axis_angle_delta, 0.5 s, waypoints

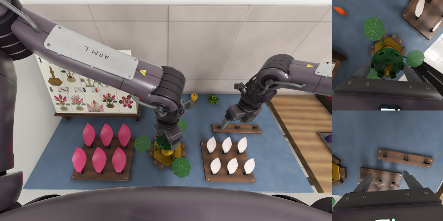R 423 -301 118, 0 0 -100, 24 -97 0, 88. L 344 -7 148, 1 0 -100, -87 -49 0, 87. Base. Head 0 54. Camera 128 -2 628, 58 0 -81, 0 -100 0

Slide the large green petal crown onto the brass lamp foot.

right position: 0.0 0.0 0.0; gripper: 8.0
left position: 0.0 0.0 -0.9; rotation: -0.60 -0.76 -0.26 0.1; gripper: 10.4
base: 0.0 0.0 0.0
head: 0.1 0.0
